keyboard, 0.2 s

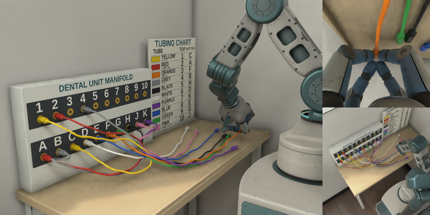R 300 343 1165, 40 71 58, -31 -49 81, 8, tips 0 -17 157, 17 0 157, 0 10 153, -10 0 153. Camera 1212, 0 23 97, 100 1 0

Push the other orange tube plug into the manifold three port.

> a3 r14 s3 x8
